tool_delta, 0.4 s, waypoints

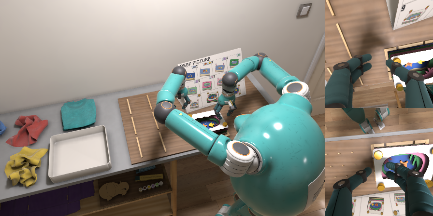R 293 1033 976, 1 100 -2, -97 0 -22, 31, tips 0 -25 146, 12 23 147, -12 24 147. L 55 1030 1039, 1 100 0, 100 -1 0, 31, tips 0 24 146, 12 -24 146, -12 -24 147. Base. Camera 1174, -3 71 71, 100 4 0

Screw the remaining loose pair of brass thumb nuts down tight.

R477503495501500402501i500501500m500501500 L489478496501501402499t500500500i500500500m500500500 B500500500
